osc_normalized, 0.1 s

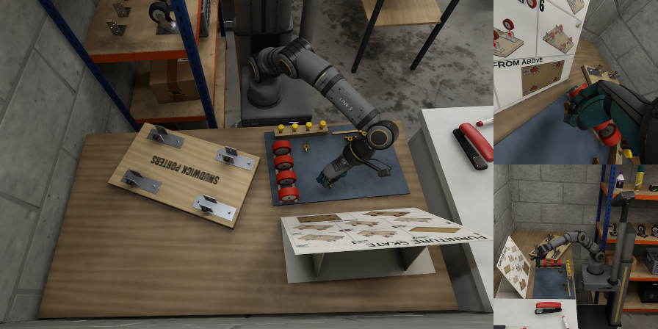R 518 174 93, 0 0 -100, 29 -96 0, 8, tips 13 27 105, 20 49 105, 5 47 105. Base. Camera 842 -33 890, -44 -4 -90, 1 100 -5

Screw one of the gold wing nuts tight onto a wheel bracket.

[0.039, -0.163, 0.005, -0.001, 0.005, -0.020, 1.00, 0.000, 0.000, 0.000, 0.000, 0.000, 0.000, 0.000, 0.000, 0.000, 0.000, 0.000, 0.000]
